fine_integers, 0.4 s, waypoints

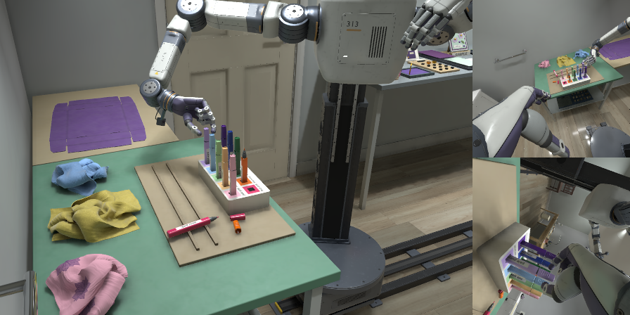R 353 -477 961, 81 47 -34, -50 87 0, 16, tips 15 25 124, 15 68 126, 6 43 73, -10 41 64, -22 39 59. L 401 79 1254, -31 -16 -94, -60 80 6, 96, tips 15 12 123, 21 -106 124, 4 -106 125, -13 -107 122, -28 -104 102. Base. Camera 1503 -284 1456, -89 -8 -45, -9 100 0
35285,-47744,96073,-4975,18664,3568,1601,1528,2485,12423,1538,6848,12553,609,4324,7343,-994,4114,6417,-2163,3924,5866,40092,7923,125356,9006,-26412,807,9600,1503,1198,12309,2110,-10565,12424,401,-10618,12530,-1254,-10691,12154,-2814,-10436,10223,0,0,0

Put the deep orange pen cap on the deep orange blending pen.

38682,-46288,98623,-4870,19558,3240,1633,1534,2419,12426,1467,6900,12570,605,4325,7449,-1007,4015,6578,-2149,3921,5961,40094,7924,125355,9006,-26413,807,9600,1501,1197,12309,2110,-10565,12424,401,-10618,12530,-1255,-10691,12154,-2815,-10436,10223,-4,3,4
